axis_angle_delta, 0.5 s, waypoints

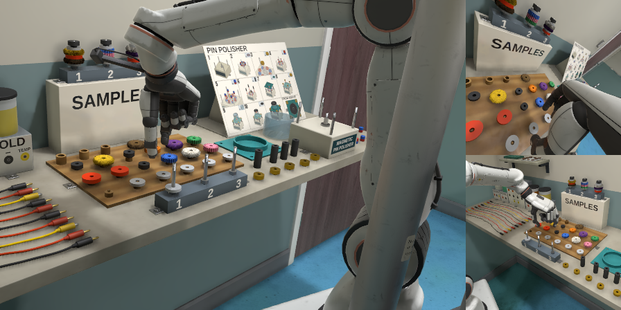R 567 187 90, 0 0 -100, 78 -62 0, 43, tips 22 23 173, 22 113 177, 9 62 105, -14 57 94, -30 56 85. Base. Camera -360 558 463, 80 -49 -36, -49 -87 10

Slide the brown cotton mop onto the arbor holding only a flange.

position: 8.5 -0.9 -1.6; rotation: 0.12 -0.34 -0.93 4.2; gripper: 2.9; thumb: 0.1 0.7 -1.4; index: 0.0 -0.8 -1.5; middle: 0.0 -0.1 0.0; ring: 0.0 0.1 0.0; little: 0.0 -0.1 0.0
